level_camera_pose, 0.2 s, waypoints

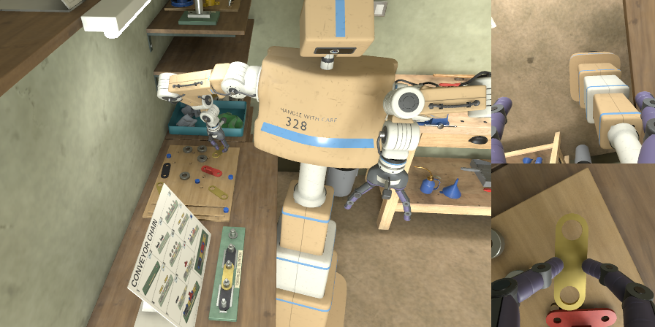R -124 1079 1458, 14 96 22, 83 1 -55, 19, tips 0 -19 145, 0 17 146. L 338 716 697, 0 100 0, -96 0 28, 126, tips 0 75 146, 0 -74 147. Base. Camera 1160, 0 63 78, 100 0 0
R469770614514596522583501445019t500500500i500500500 L585679424500600500404500528126t500500500i500500500 B500500500

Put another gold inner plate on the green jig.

R471768601513596523586500449004t500521490i500469483
